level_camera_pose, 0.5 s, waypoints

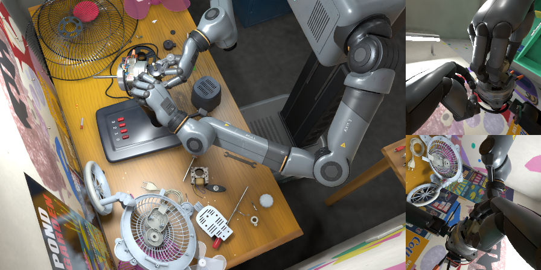R -94 976 579, -95 28 -12, 12 1 -99, 29, tips 15 24 123, 26 70 125, 6 70 126, -14 43 57. L -148 962 523, -83 38 41, 21 89 -40, 3, tips 17 -32 108, 25 -60 109, 6 -44 75, -13 -41 66. Base. Camera 1384, 3 93 38, 100 -4 0
R476744395405528488512501401029t500500500i500500500m500500500r500500500 L463741381417538541521589460003t500500500i500500500m500500500r500500500 B500500500

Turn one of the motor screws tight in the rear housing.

R477744395405528489512501401014t511556466i497466486m500466482 L462740383417538541521589460004i500500501 B500500501
